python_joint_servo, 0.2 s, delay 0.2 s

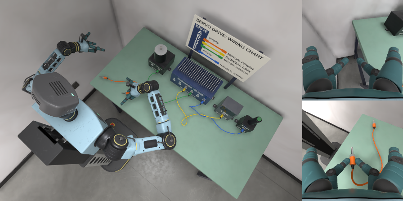R joints 46 39 -56 111 100 -80 29, 346 -9 108, -36 63 -69, 87 50 0, 112, tips 19 -86 120, 19 86 120, -19 13 131, -19 -14 132. L joints -28 41 31 131 55 -53 87, 474 368 144, 83 -17 -53, -20 -98 0, 112, tips 19 86 120, 19 -86 120, -19 -18 131, -19 18 131. Torso joints 726. Base. Camera 128 -391 1187, 24 20 -95, 63 -78 0
right.servo_j([0.800, 0.678, -0.982, 1.937, 1.739, -1.389, 0.512])
right.gripper.move(0.112)
right.move_thumb(0.019, -0.086, 0.120)
right.move_index(0.019, 0.086, 0.120)
right.move_middle(-0.019, 0.013, 0.131)
right.move_ring(-0.019, -0.014, 0.132)
left.servo_j([-0.494, 0.721, 0.540, 2.292, 0.969, -0.925, 1.519])
left.gripper.move(0.112)
left.move_thumb(0.019, 0.086, 0.120)
left.move_index(0.019, -0.086, 0.120)
left.move_middle(-0.019, -0.018, 0.131)
left.move_ring(-0.019, 0.018, 0.131)
torso.move(0.726)
base.move(0.000, 0.000, 0.000)

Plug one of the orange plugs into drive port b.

right.servo_j([0.668, 0.851, -0.854, 2.028, 1.697, -1.098, 0.731])
right.move_middle(-0.019, 0.000, 0.126)
right.move_ring(-0.019, -0.001, 0.127)
left.servo_j([-0.493, 0.721, 0.539, 2.292, 0.966, -0.926, 1.521])
left.move_thumb(0.019, 0.085, 0.121)
left.move_ring(-0.019, 0.019, 0.131)
